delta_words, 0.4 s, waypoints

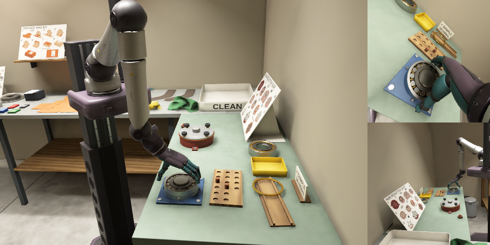R -50 557 852, 0 100 0, 100 0 -4, 96, tips 15 -24 116, 21 117 117, 4 118 119, -12 118 115, -28 114 95. Base. Camera 1461, -2 37 93, 100 6 0

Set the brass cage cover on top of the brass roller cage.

R right 42 up 33 away 3 tipaway 0t500501500i500500500m500500500r500500500l499501500 B499500500
